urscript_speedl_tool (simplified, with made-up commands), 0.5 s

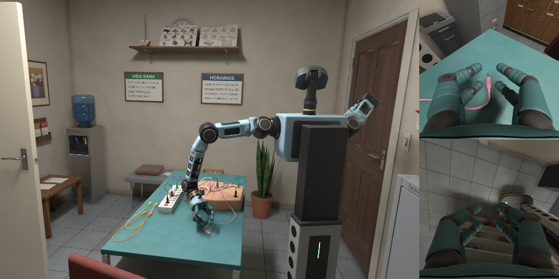R 788 502 1723, 10 99 -1, 12 -2 -99, 24, tips 18 -20 131, 19 20 131, -19 20 131, -19 -20 131. L 3 631 1190, 44 53 -73, -85 0 -52, 23, tips 19 20 131, 19 -19 131, -19 -19 131, -19 19 131. Base. Camera 693, 0 19 98, 100 -2 0

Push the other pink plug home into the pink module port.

right: speedl(in_tool([0.000, 0.000, 0.000, 0.00, 0.00, 0.00]), a=5)
right: rq_move(202)
right: set_thumb([0.000, 0.000, 0.000])
right: set_index([0.000, 0.000, 0.000])
right: set_middle([0.000, 0.000, 0.000])
right: set_ring([0.000, 0.000, 0.000])
left: speedl(in_tool([-0.017, 0.000, 0.016, 0.05, 0.08, -0.01]), a=5)
left: rq_move(203)
left: set_thumb([0.000, 0.000, 0.000])
left: set_index([0.000, 0.000, 0.000])
left: set_middle([0.000, 0.000, 0.000])
left: set_ring([0.000, 0.000, 0.000])
set_base([0.000, 0.000, 0.000])
